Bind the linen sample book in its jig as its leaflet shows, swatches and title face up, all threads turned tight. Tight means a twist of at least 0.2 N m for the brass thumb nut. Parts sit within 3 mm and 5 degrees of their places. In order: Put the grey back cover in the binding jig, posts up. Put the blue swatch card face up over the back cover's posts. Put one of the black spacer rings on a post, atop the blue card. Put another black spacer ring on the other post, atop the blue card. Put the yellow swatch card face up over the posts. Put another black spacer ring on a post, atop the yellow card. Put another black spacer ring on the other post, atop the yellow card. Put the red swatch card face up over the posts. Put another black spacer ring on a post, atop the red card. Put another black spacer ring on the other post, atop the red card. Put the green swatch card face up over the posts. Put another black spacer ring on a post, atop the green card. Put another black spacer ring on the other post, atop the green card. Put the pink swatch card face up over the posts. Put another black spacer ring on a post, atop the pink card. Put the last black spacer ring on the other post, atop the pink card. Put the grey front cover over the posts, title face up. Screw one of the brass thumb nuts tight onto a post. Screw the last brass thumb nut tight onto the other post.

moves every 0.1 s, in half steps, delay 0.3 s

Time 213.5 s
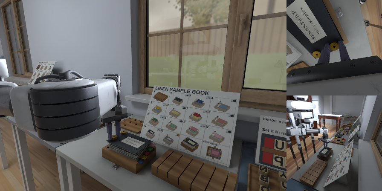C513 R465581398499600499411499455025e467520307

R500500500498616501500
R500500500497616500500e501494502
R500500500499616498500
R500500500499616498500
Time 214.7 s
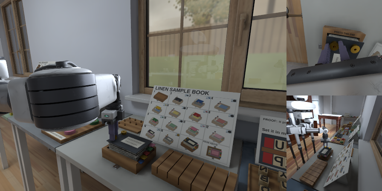C513 R465581398499600499541501591025e467514307

R500500500498538501500
R500500500498514501500
R500500500500504500500
hold
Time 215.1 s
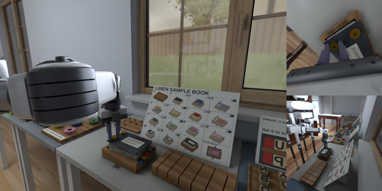C513 R465581398500600500587500549025e467513308

hold
hold
hold
R500500500500454500500
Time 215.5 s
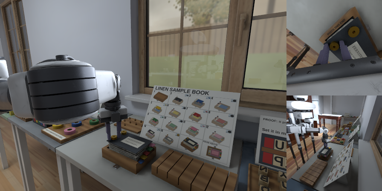C513 R465581398500600499589501546031e467513308

R500500500500408500500
R500500500500386500500
R500500500501386502500
R500500500501386502500e500516494
R502500499502384499500
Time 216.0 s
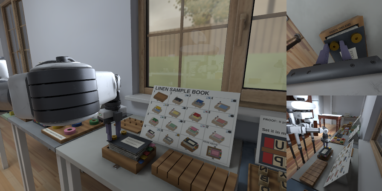C513 R465581398500600499555501584031e467514308

R500500500502384499500
R500500500500384500500
R500500500500386500500
R500500500500386500500
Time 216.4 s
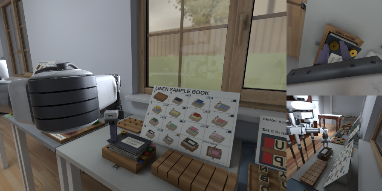C513 R465581398500600500476500597031e467517307

R500500500500384500500e502516499
R500500500501384502500
R500502500501386502500
R500500500502386499500
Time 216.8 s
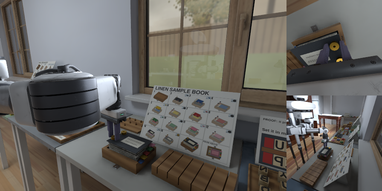C513 R465581398500600499413500549031e467518307

R500500500502384499500
R500500500500384500500
R500500500500384500500
R500500500500384500500e500510497
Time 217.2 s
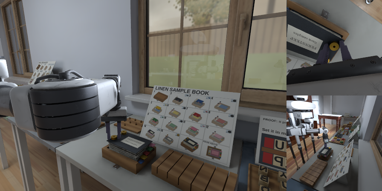C513 R465581398500600499408499460031e467520307

R500500500501386502500
R501500502501386502500
R501500502500386500500
R500500500500384500500
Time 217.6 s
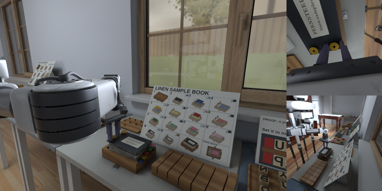C513 R465581398499600499457499410031e467521307

R499500498500384500500
R500500500502384499500
R500500500502386499500
R500500500500392500482
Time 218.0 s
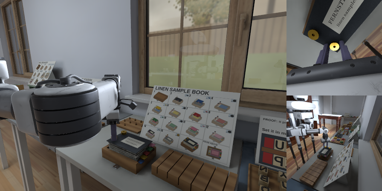C513 R465581398499600499537499407031e467522307

R500500500498424501500
R500500500500462500500
R500500500500488500500
hold
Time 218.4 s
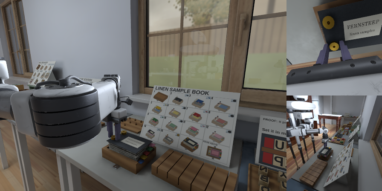C513 R465581398499600499589500454031e467522307

hold
R500500500500500500500
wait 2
R500500500500544500500e500504500
R500500500500590500500
R500500500500614500500
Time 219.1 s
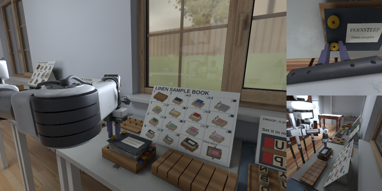C513 R465581398499600499591500459025e467522307

R500500500500616500500e500498503
R500500500500616500500
R500500500498614501500
R500500500498614501500
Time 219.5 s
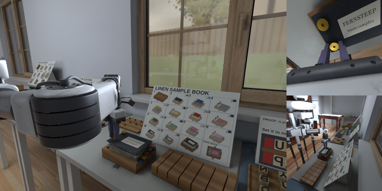C513 R465581398499600500551500414025e467522307

R500500500498616501500
R500500500499616498500e500498497
R500500500499616498500
R500500500498616501500
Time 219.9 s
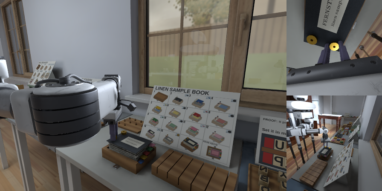C513 R465581398499600500463499407025e467521307

R500500500500616500500
R500500500500614500500
R500500500498614501500
R501500502498616501500e501498504
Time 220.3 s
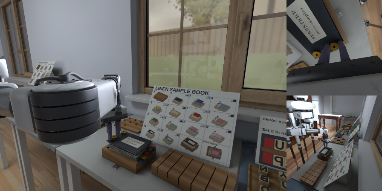C513 R465581398499600500411499455025e467520307

R501500502498616501500
R501500502499616498500
R501500502499616498500e500494497
R501500502499616498500
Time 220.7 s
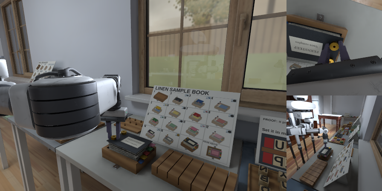C513 R465581398499600499410499544025e467519307

R501500502500614500500
R501500502500614500500
R501500502499616498500e500494497
R500500500499616498500
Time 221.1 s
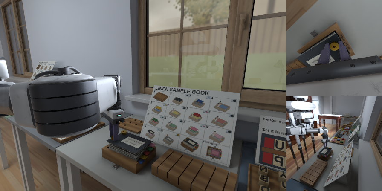C513 R465581398499600499471500596025e467517307

R500500500500616500500
R500500500498616501500
R500500500498608501510
R500500500498574501506
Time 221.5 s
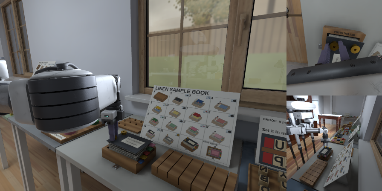C513 R465581398500600500541501591025e467515307

R500500500500538500500e500502500
R500500500500514500500
hold
hold
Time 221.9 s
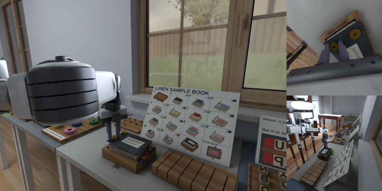C513 R465581398499600500587501549028e467514307

hold
hold
R500500500500454500500
R500500500500408500500
R500500500500386500500
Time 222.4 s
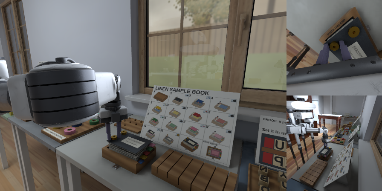C513 R465581398499600500589501546031e467514307

R500500500500386500500
R500500500500386500500
R502500499502384499500e500516500
R502500499503384500500
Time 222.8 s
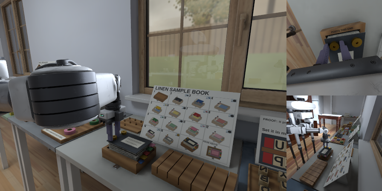C513 R465581398499600499527501596031e467515308

R500500500501384502500
R500500500500386500500
R498500501500386500500
R500502500500386500500
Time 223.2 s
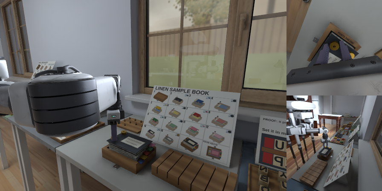C513 R465581398499600500457500590031e467518307

R500500500502384499500
R500500500502384499500
R500500500501384502500e500514497
R500500500500384500500
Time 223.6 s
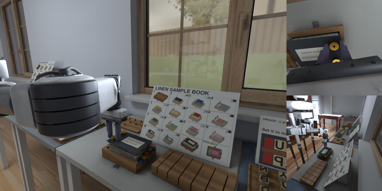C513 R465581398500600499405500530031e467518307

R500500500500386500500
R500500500500386500500
R500500500501384502500
R500500500501384502500
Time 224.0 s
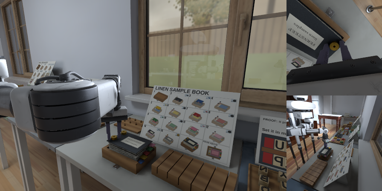C513 R465581398500600499413499451031e467520307

R500500500500386500500e501512502
R500500500502386499500
R500500500502384499500
R500500500500384500500
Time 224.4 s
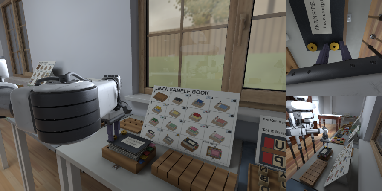C513 R465581398499600499476499403031e467521307

R500500500500384500500
R500500500500386500500
R500500500500392500482
R500500500500424500500
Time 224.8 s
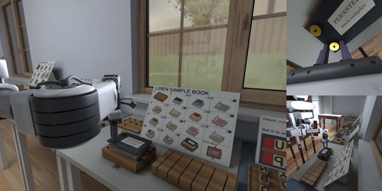C513 R465581398499600499555500417031e467522307

R500500500500462500500
R500500500500488500500
hold
hold
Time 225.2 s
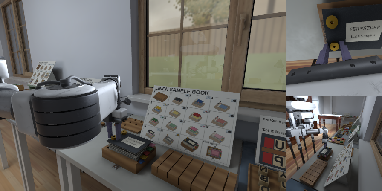C513 R465581398499600499591500458029e467522307

R500500500500500500500
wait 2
R500500500500542500500e500506500
R500500500500586500500
R500500500500608500500
R500500500500608500500
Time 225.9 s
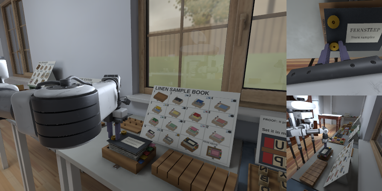C513 R465581398499600499590500457025e467523307

R500500500498608501500
R500500500498610501500e501500504
R500500500498610501500
R500500500499608498500
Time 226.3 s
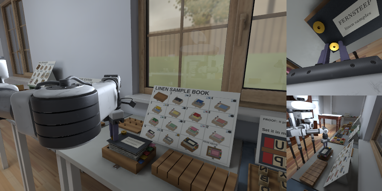C513 R465581398499600500528500404025e467522307

R500500500499608498500
R500500500500610500500
R500500500500610500500e500500503
R500500500498608501500
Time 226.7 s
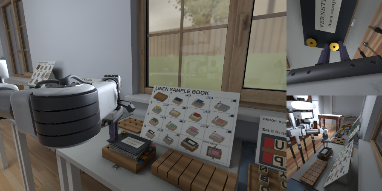C513 R465581398500600499462499408025e467521307

R500500500498608501500
R500500500500610500500
R500500500500610500500
R500500500498608501500e501498504
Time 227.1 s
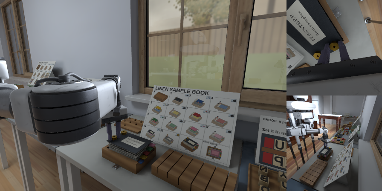C513 R465581398499600499405499470025e467520307

R500500500498608501500
R501500502500610500500
R501500502499610498500
R501500502499610498500e501498502
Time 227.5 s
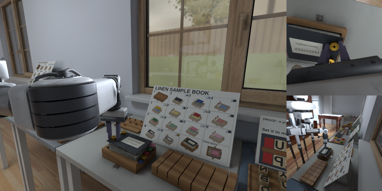C513 R465581398499600499407499536025e467519307

R500500500500608500500
R500500500500608500500
R500500500500610500500
R500500500500604500500
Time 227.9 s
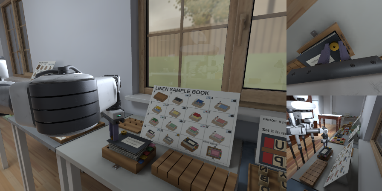C513 R465581398499600499468500595025e467518307

R500500500498566501500
R500500500498526501500
hold
hold
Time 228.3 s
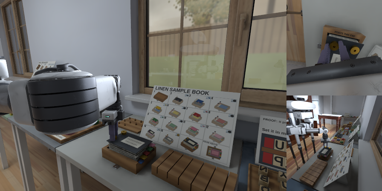C513 R465581398500600500531500595025e467516307

R500500500500502500510
R500500500500502500508
hold
hold
hold
